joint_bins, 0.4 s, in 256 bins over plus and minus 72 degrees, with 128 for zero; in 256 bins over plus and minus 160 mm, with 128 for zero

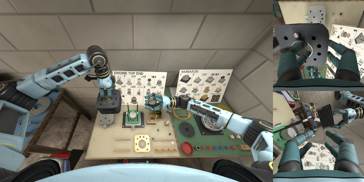R joints 39 54 -72 92 -16 52 82, 422 -67 1040, 0 100 -5, 33 5 94, 30, tips 19 -20 131, 19 26 132, -19 26 132, -19 -26 131. L joints 76 43 -72 108 -95 102 63, 442 152 1111, -4 0 -100, 100 0 -4, 43, tips 19 28 130, 19 -31 131, -19 -30 131, -19 29 130. Torso joints 833. Base. Head 0 52. Camera 132 0 1526, 62 0 -79, 0 -100 0

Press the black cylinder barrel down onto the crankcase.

138 129 120 131 125 124 157 33 128 130 127 128 123 126 128 123 126 128 132 126 128 128 128 128 128 128 128 64 128 128 128 128 128 128 128 128 128 128 128 128 128 128 128 128 128 128
